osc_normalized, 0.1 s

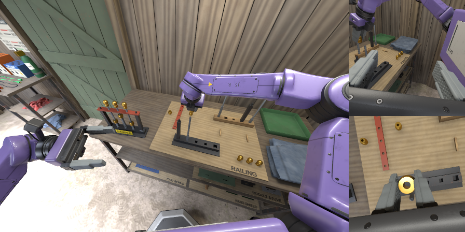R 563 -135 286, 42 -17 -89, -36 -93 1, 26. L 326 183 375, 1 -100 -7, -100 -1 -8, 94. Base. Head -5 46. Camera 131 -7 683, 69 -6 -72, -9 -100 0

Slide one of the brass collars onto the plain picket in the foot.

[-0.077, 0.026, -0.002, 0.014, 0.000, -0.001, 0.55, 0.000, 0.000, 0.000, 0.000, 0.000, 0.000, -1.00, 0.000, 0.000, 0.000, 0.000, 0.000]
